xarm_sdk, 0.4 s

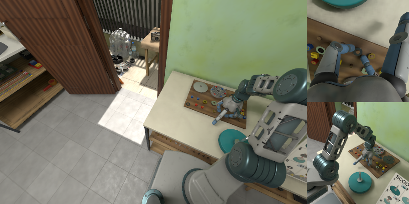R 554 -80 837, 0 0 -100, 42 91 0, 31, tips 0 -25 158, 124 0 138, 0 25 157, -124 0 138. Base. Camera 5 193 1542, 51 23 -83, 41 -91 0
arm.set_servo_cartesian([554.3, -80.1, 837.3, -180.0, -0.1, 155.4])
arm.set_gripper_position(163)
arm.move_thumb(0.0, -25.0, 157.8)
arm.move_index(124.1, 0.0, 138.1)
arm.move_middle(0.0, 24.8, 157.4)
arm.move_ring(-124.0, 0.0, 138.1)
base.move(0.0, 0.0, 0.0)

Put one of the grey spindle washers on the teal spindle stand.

arm.set_servo_cartesian([554.1, -80.2, 837.4, -180.0, -0.1, 155.9])
arm.set_gripper_position(109)
arm.move_thumb(0.0, -19.0, 157.8)
arm.move_index(124.0, 0.0, 137.5)
arm.move_middle(0.0, 19.8, 157.4)
arm.move_ring(-123.9, 0.0, 137.5)
